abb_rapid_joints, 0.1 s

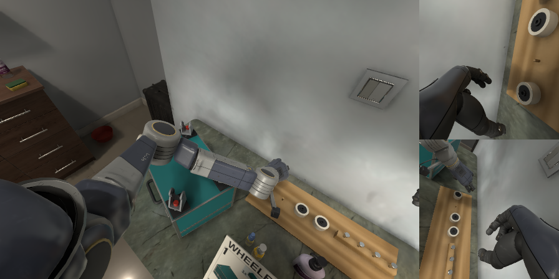R joints 83 72 -63 95 96 -88 -36, 431 -370 339, 0 0 -100, 71 70 0, 17, tips 15 25 125, 15 69 126, 6 43 75, -10 40 66, -22 39 60. L joints 7 67 -108 76 12 -53 44, 562 -51 113, 49 31 -82, -60 80 -6, 81, tips 14 1 124, 24 -94 126, 6 -95 125, -10 -40 66, -21 -39 60. Torso joints 636. Base. Camera 108 26 746, 63 24 -74, 36 -93 0
T_ROB_R: MoveAbsJ [83.2,71.6,-62.5,95.1,95.6,-88.2,-36.3], vmax, fine, tool0;
T_ROB_R: g_MoveTo 16.6;
T_ROB_R: Set_thumb [14.9,24.6,124.5];
T_ROB_R: Set_index [15.3,69.1,125.7];
T_ROB_R: Set_middle [6.1,43.3,74.7];
T_ROB_R: Set_ring [-9.9,40.3,66.3];
T_ROB_R: Set_little [-21.6,39.1,59.9];
T_ROB_L: MoveAbsJ [7.0,66.6,-108.5,75.8,11.8,-52.7,44.0], vmax, fine, tool0;
T_ROB_L: g_MoveTo 80.5;
T_ROB_L: Set_thumb [14.4,1.1,124.3];
T_ROB_L: Set_index [24.0,-94.2,125.5];
T_ROB_L: Set_middle [6.3,-94.6,125.4];
T_ROB_L: Set_ring [-10.1,-40.4,66.1];
T_ROB_L: Set_little [-21.4,-39.1,59.7];
Set_torso [635.7];
Set_base [0.0,0.0,0.0];

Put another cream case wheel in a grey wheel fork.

T_ROB_R: MoveAbsJ [83.2,71.7,-62.5,95.2,95.7,-88.2,-36.2], vmax, fine, tool0;
T_ROB_R: g_MoveTo 16.8;
T_ROB_R: Set_thumb [15.4,24.7,124.3];
T_ROB_R: Set_index [15.0,69.5,125.7];
T_ROB_R: Set_middle [6.0,43.2,74.9];
T_ROB_R: Set_ring [-10.0,41.0,66.2];
T_ROB_R: Set_little [-21.1,38.9,60.4];
T_ROB_L: MoveAbsJ [3.1,65.6,-107.9,69.8,15.6,-51.1,41.1], vmax, fine, tool0;
T_ROB_L: Set_thumb [14.5,0.9,124.3];
T_ROB_L: Set_index [23.9,-94.4,125.5];
T_ROB_L: Set_middle [6.3,-94.8,125.4];
T_ROB_L: Set_ring [-10.2,-40.2,65.7];
T_ROB_L: Set_little [-20.6,-39.0,59.2];
Set_base [0.1,0.0,0.0];
